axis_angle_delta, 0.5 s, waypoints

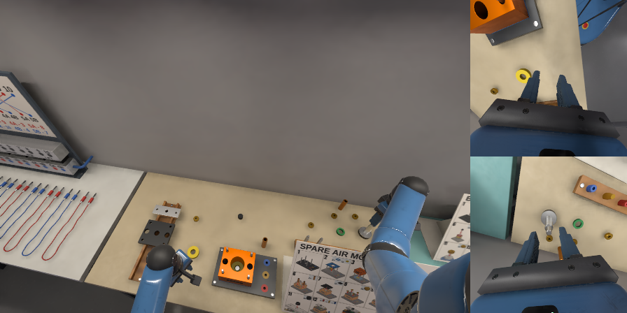R 437 -615 956, 0 0 -100, -22 98 0, 42. L 340 147 920, 9 -9 -99, -71 70 -12, 36. Base. Camera 108 -8 1765, 67 -7 -74, -11 -99 0

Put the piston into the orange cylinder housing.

right position: 0.1 0.1 -6.2; rotation: -0.10 -0.99 0.00 0.5
left position: 0.0 0.0 0.0
base: 0.0 0.0 0.0
